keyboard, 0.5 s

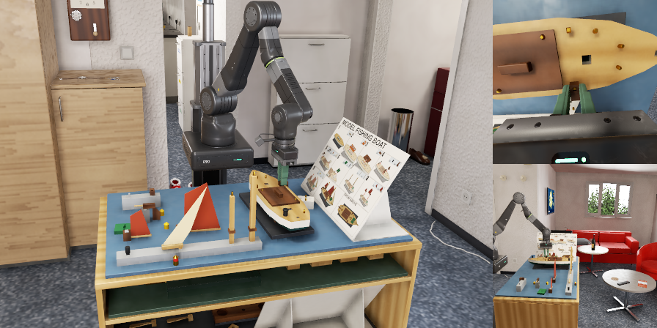R 137 605 1458, 0 100 0, -31 0 95, 15. Base. Camera 713, 1 35 94, 100 -3 0

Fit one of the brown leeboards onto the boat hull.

> d1 f1 w1 z11
